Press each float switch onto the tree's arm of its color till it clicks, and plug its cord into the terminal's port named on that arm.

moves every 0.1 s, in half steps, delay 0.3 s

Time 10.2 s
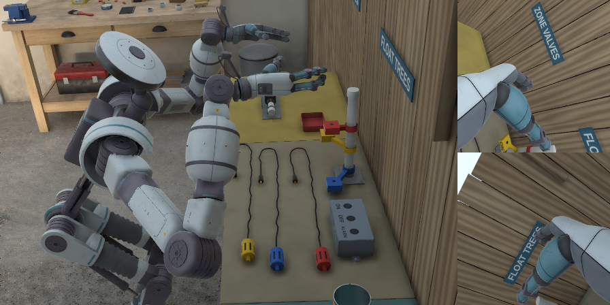C531 R540654617565496576576506435119t521486652i530630654m506630655e460739519 L532684761578503438440473424119t521513652i530370654m506370654e443775821

hold
B499499500
B498496500
B495491500
B492487500
B490483500
B488479500
B485475500
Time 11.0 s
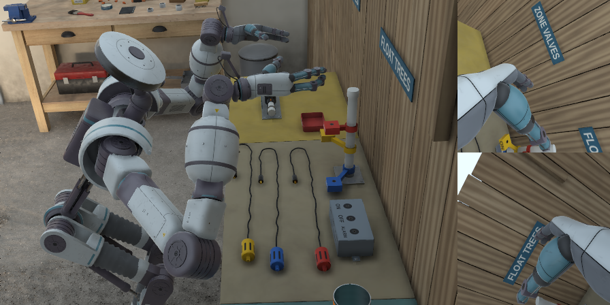C531 R539655616565496576576506435119t521486652i530630654m506630655e459739516 L531684759578503437440472425119t521513652i530370654m506370654e441775817

B483471500
B482468499
B481466499
B479465499
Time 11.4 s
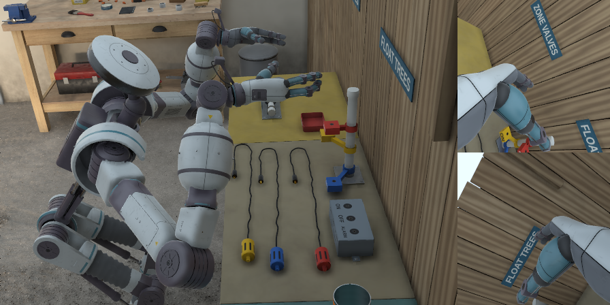C531 R534655606565496576576506435119t521486652i530630654m506630655e453739505 L526684749578503437440473425119t521513652i530370654m506370654e436775807

B478463500
B477461500
B477460500
B477461500
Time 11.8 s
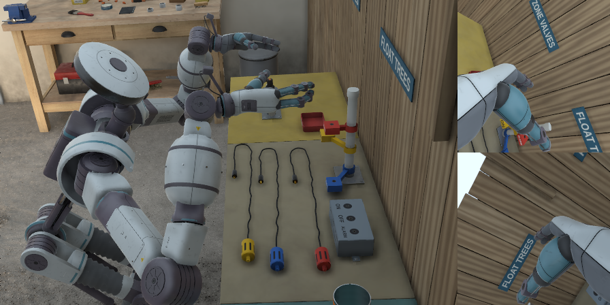C531 R526655590565496576576506435119t521486652i530630654m506630655e445739490 L519684733578503437440473425119t521513652i530370654m506370654e428775792

B477461500
B478462499
B479463499
B480465500
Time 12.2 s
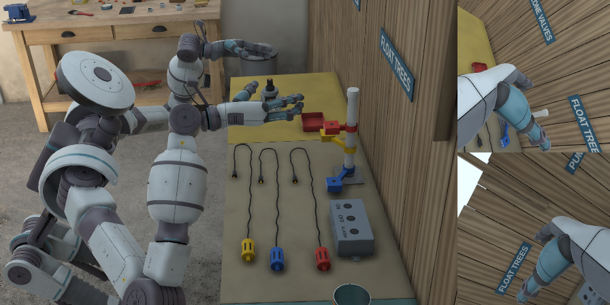C531 R517655573565496576576506435119t521486652i530630654m506630655e436739473 L510684716578503437440473425119t521513652i530370654m506370654e419775774

B481467500
B482470500
B484473500
B486476500
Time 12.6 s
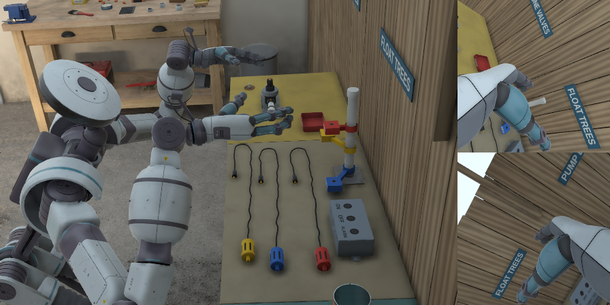C531 R509654557565496576576506435119t521486652i530630654m506630655e428739457 L502684700578503437440473425119t521513652i530370654m506370654e412775759

B488480499
B491484499
B493488500
B496493500
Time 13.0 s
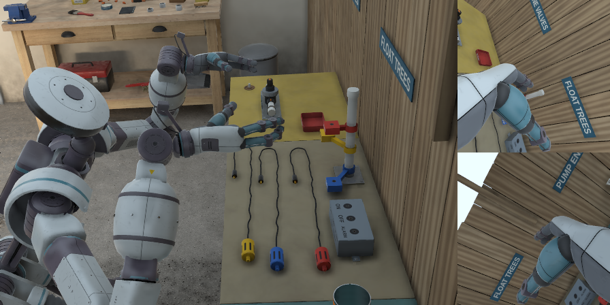C531 R503654545565496576576506435119t521486652i530630654m506630655e423739446 L496684689578503437440473425119t521513652i530370654m506370654e406775748

hold
hold
hold
hold
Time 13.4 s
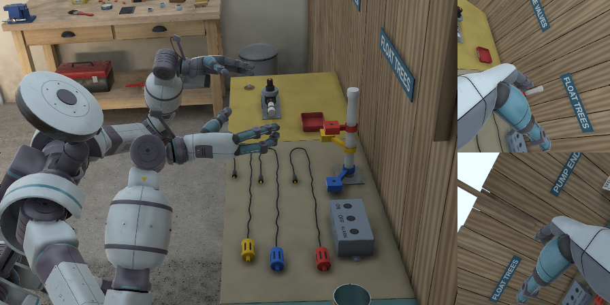C531 R501654540565496576576506435119t521486652i530630654m506630655e421739443 L494684684578503437440473425119t521513652i530370654m506370654e405775745

hold
hold
hold
hold
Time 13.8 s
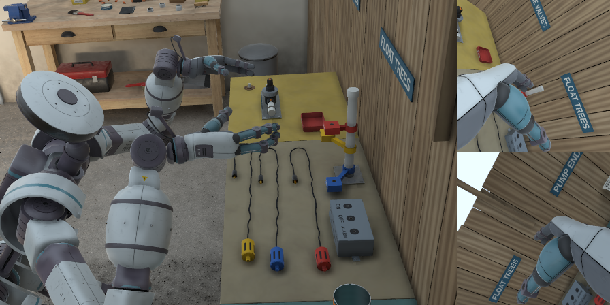C531 R501654541565496576576506435119t521486652i530630654m506630655e421739443 L494684684578503437440473425119t521513652i530370654m506370654e405775745

hold
Li499500500m500508500
Li496500500m500532494
Li493500499m501561471
Li493500499m502562446
Lm502537453
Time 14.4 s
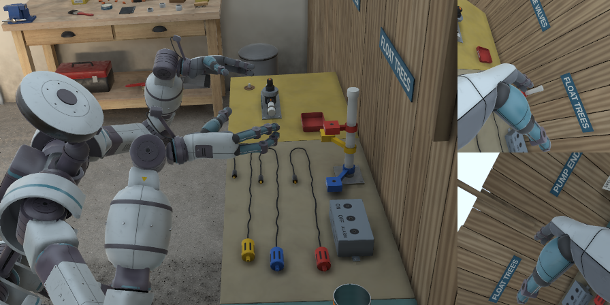C531 R501654541565496576576506435119t521486652i530630654m506630655e421739443 L494684684578503437440473425119t521514652i529370654m506376654e405775745

Lm501513474
Lm501503491
Lm501501493
hold
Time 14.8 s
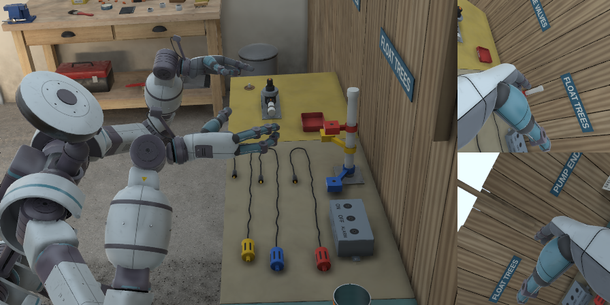C531 R501654541565496576576506435119t521486652i530630654m506630655e421739443 L494684684578503437440473425086t521514652i522371653m508444602e405775745

hold
hold
hold
hold
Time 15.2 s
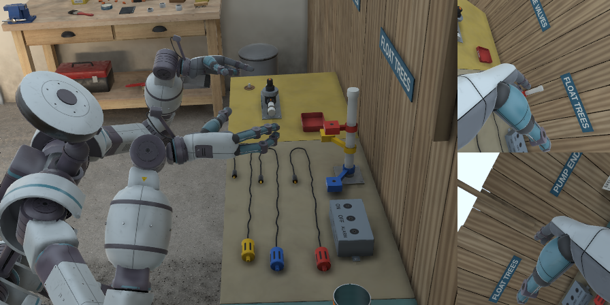C531 R501654541565496576576506435119t521486652i530630654m506630655e421739443 L494684684578503437440473425085t521514652i522371653m509445593e405775745

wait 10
L502502498i500502501
L515512485504504502500t500496501i500511502
L533526468510508504500t500493502i500514502
L552542450516514503500t500491501i500514501
L563552437520516505500t500490501i500510500
L569558433522518505500t500489500i500510500
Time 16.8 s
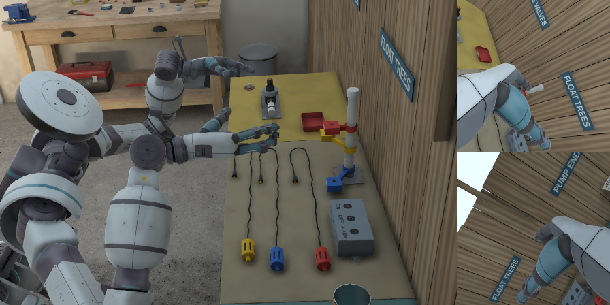C531 R501654541565496576576506435119t521486652i530630654m506630655e421739443 L497686681576506435438475426077t522510653i522381655m509445593e406775744

L569556431524518505500t500490500i500510495
L569558431522518505500t500491499i501511489
L569556431522518505500t500491499i501505492
L569558431522518507500t500491495i501504492
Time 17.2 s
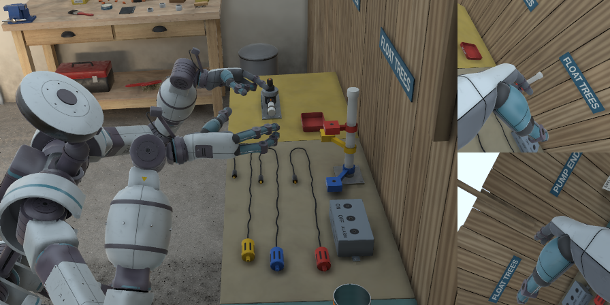C531 R501654541565496575576506435119t521486652i530630654m506630655e421739443 L511698667567520428430484430056t522497654i522396654m509445593e412777740

L569556429522520507500t501490488i501502494e543494470
L567558427522520505500t502489491i500504499e543492468
L565558427524518505500t501482499i502515494m500500497
L560560423524518505500t500501499i500500498m499500500
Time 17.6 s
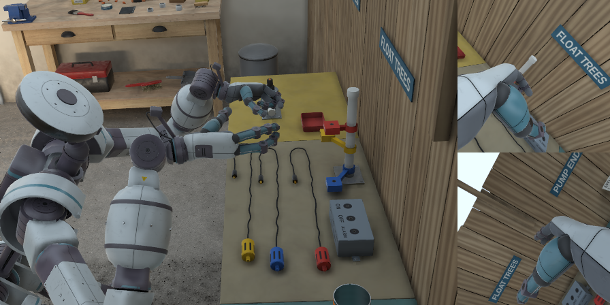C531 R501654541566496575576506435119t521486652i530630654m506630655e421739443 L524711653555535424422491439039t522484648i523404642m509445593e421776733

L554558419524520505500t500500497i500499500
L548562418524520507500t500505494i500495497m500500502
L544562416524520507500t500502494i500497500
L538562414524520505500t500503497i499496501e546488454
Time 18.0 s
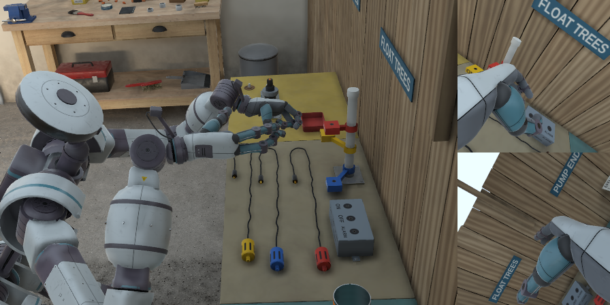C531 R501654541566496575576506435119t521486652i530630654m506630655e421739443 L537724637543550424414497449029t523476643i524408640m508445592e431775725

L534564410526520505500e544486454
L528564411526520507500e546486448
L522564409526520507500e543488444
L516564407526520507500e541488442
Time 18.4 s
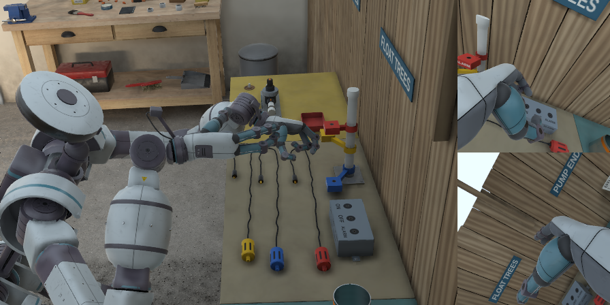C531 R501655541565496575576506435119t521486652i530630654m506630655e421739443 L545738619529565429407501463033t523479638i523405640m509445593e440773715

L512562405526520505500e541488440
L510564405524520505500e539488438
L508564406524520507500
L506564406526520507500
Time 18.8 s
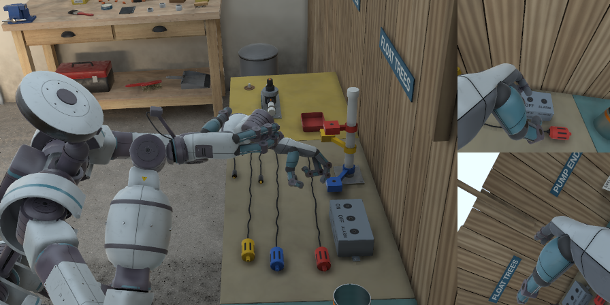C531 R501655541565496575576506435119t521486652i530630654m506630655e421739443 L548754598514580441402502479034t523479639i523404640m509445593e449770703

L504564406526520505500
L504558414522518505500
L504550424520516505500e527482437
L503540440516512503500e522482449
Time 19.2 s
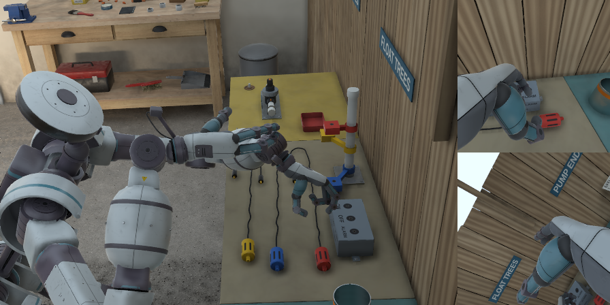C531 R501654541566496575576506435119t521486652i530630654m506630655e421739443 L549767581504589454400500492034t523479639i523404640m509445593e457768688

L502530456512510501500
L501516476
L502506492502502500500
hold
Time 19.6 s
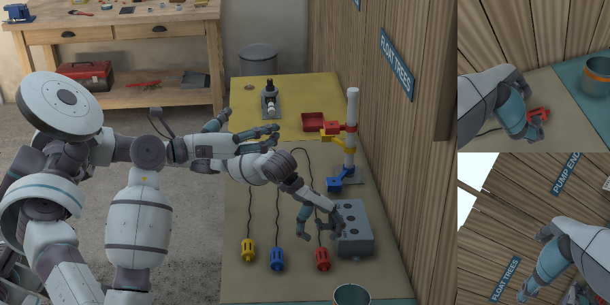C531 R501655541565496575576506435119t521486652i530630654m506630655e421739443 L549776568497594465400497502034t523479639i523404640m509445593e462765676

L500500500
hold
hold
L498518498
L498536496500498500500
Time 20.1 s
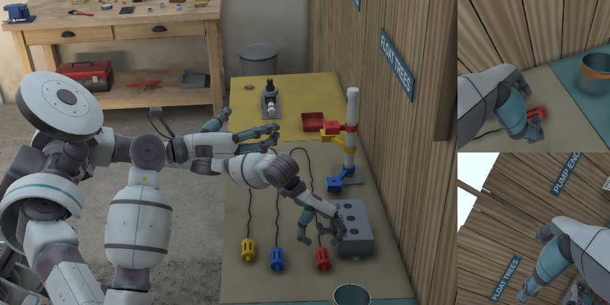C531 R501654541565496576576506435119t521486652i530630654m506630655e421739443 L550777567496594466400497503034t523479639i523404640m509445593e462765675

L498552494
L498550494
L498546496
L500536498
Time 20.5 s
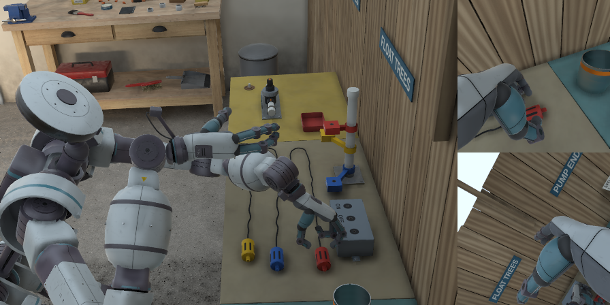C531 R501654541565496576576506435119t521486652i530630654m506630655e421739443 L549783566497594466400497502034t523479639i523404640m509445593e461768674

L500526500e494508504
L496520500e496506506
L486512501e494508508
L474506501e493510512
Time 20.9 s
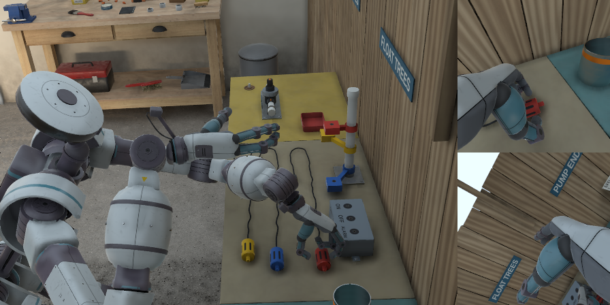C531 R501654541565496576576506435119t521486652i530630654m506630655e421739443 L549790566497594466400497502034t523479639i523404640m509445593e459772674

L460496502e491510518
L452490502e491510520
L464472500e499496512
L482454501e506482504
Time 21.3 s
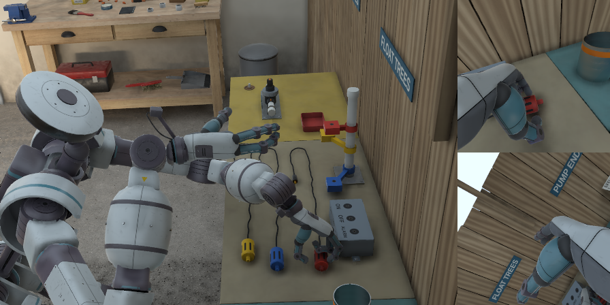C531 R501654541565496576576506435119t521486652i530630654m506630655e421739443 L545793566497594466400498502034t523479639i523404640m509445593e458774677

L496444504e512472501
L502448510500500500500e510474504
L507470528500500498500e501486520
L510494546500500496500e490500535
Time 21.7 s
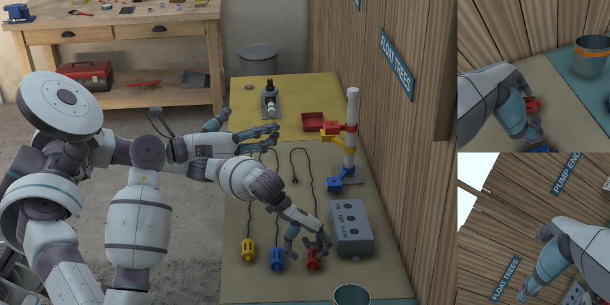C531 R501654541565496576576506435119t521486652i530630654m506630655e421739443 L539786566497594466400498502034t523479639i523404640m509445593e458772679

L513508557500500496500e484506545
L513508555500500496500
L511512556500500496500
L511512554500500494500
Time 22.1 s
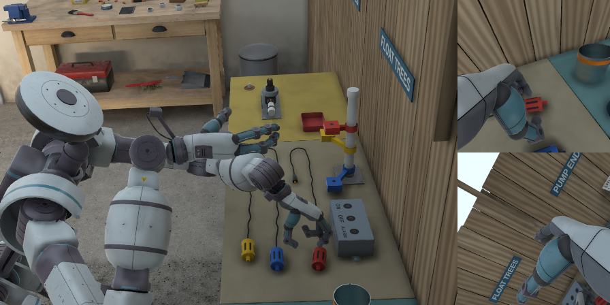C531 R501654541565496576576506435119t521486652i530630654m506630655e421739443 L540781573499594466400500502034t523479639i523404640m509445593e457770685

L510510550500500494500
L510508544
L505506526500500498500
hold
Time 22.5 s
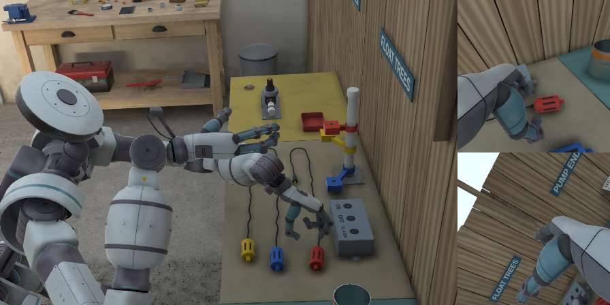C531 R501654541565496576576506435119t521486652i530630654m506630655e421739443 L543783584503594466400504502034t523479639i523404640m509445593e453773694

hold
hold
L508510490502506498500
L513520477500512496500e504500490
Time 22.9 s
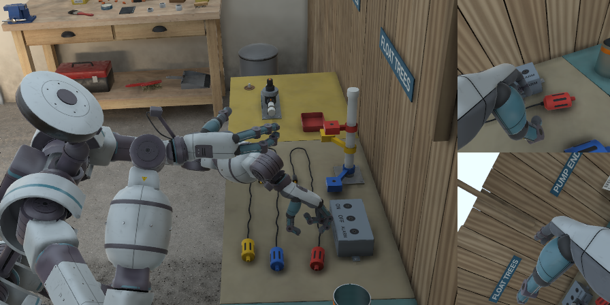C531 R501654541565496576576506435119t521486652i530630654m506630655e421739443 L544784589504594466400505502034t523479639i523404640m509445593e451773696

L520532463500518492500
L522538455500522490500
L516544461500518492500
L511538471500512494500
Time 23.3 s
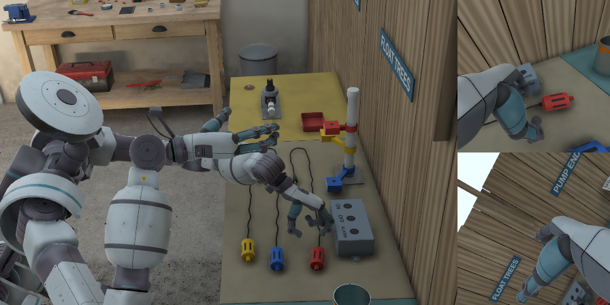C531 R501654541565496576576506435119t521486652i530630654m506630655e421739443 L546786586504594466401507508034t523479639i523404640m509445593e452774694

L505534482i500499500
L505534488
L506534492500502504500i500497500
L506530496
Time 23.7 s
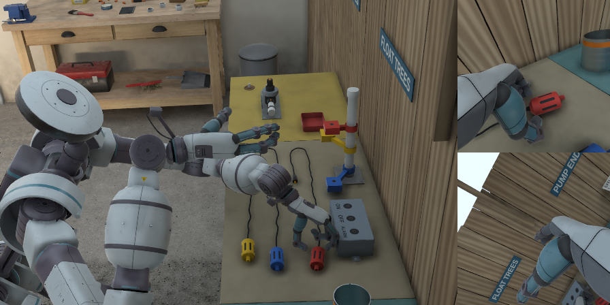C531 R500654541565496576576506435119t521486652i530630654m506630655e421739443 L548793578506594465403513519033t523479639i524407640m509445593e452777690

L506528496i500497500
Li500497500
hold
Li499496499
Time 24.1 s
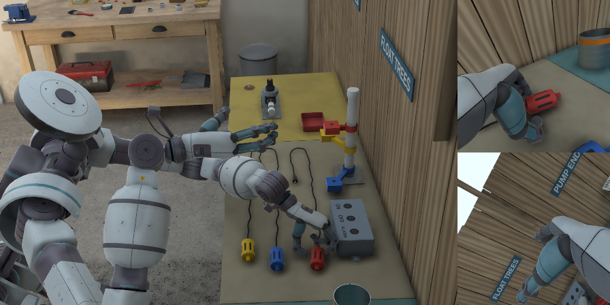C531 R500654541565496576576506435119t521486652i530630654m506630655e421739443 L548796577509593464403517519033t523479639i524406640m509445593e450780690

hold
hold
L510492506i498495500
L510476508e512478501
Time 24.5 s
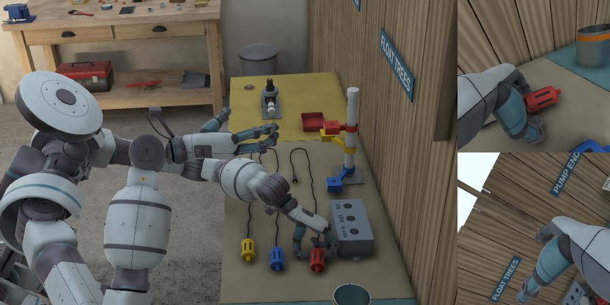C531 R500654541565496576576506435119t521486652i530630654m506630655e421739443 L548798576507594465403515521033t523479638i524406640m509445593e451779689

L515456519e514468509
L518444533i498494500
L518448549
L521460557i497495500
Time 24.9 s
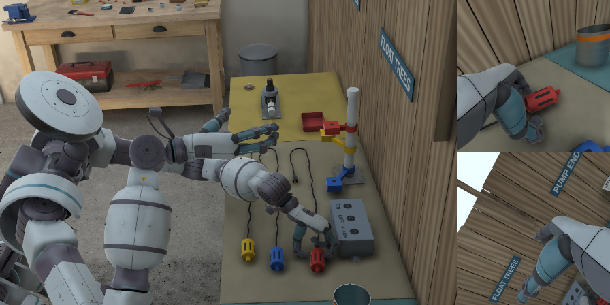C531 R501655541565496575576506435119t521486652i530630654m506630655e421739443 L548796575505594466403513521033t523479638i524406640m509445593e453776690

L518474551
L514482537i499499500
L505488520i500503500
Li500504500
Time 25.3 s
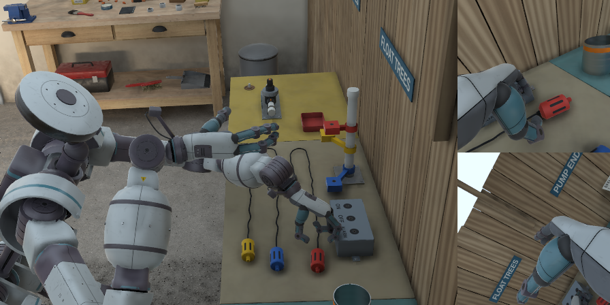C531 R501654541565496576576506435119t521486652i530630654m506630655e421739443 L551786585505594466403513520036t523479639i523401640m509445593e453772695

hold
hold
L497510486500498500500
L491520472500496500500
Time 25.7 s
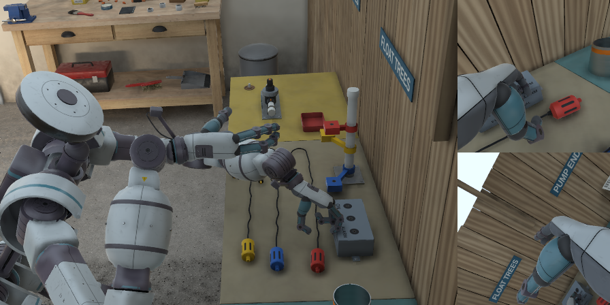C531 R501654541565496576576506435119t521486652i530630654m506630655e421739443 L552784589505594465403512520034t523479639i523404640m509445593e453771696

L484532457500494500500e501518478
L484538451498492500500e501520474
L486550455500494502500
L492550466500496502500
